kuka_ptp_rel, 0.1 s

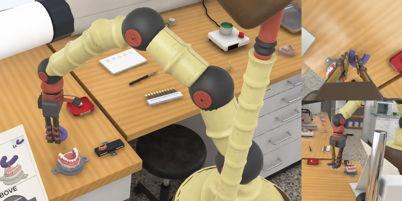R joints -8 31 24 82 0 44 -25, 667 86 61, 0 0 -100, 54 -84 0, 20. Torso joints 281. Base. Camera -288 929 1288, 43 -64 -64, -79 -61 8

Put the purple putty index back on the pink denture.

PTP_REL {A1 -0.62, A2 -1.45, A3 0.11, A4 1.25, A5 -0.22, A6 0.29, A7 4.65}
GRIP(17.8)
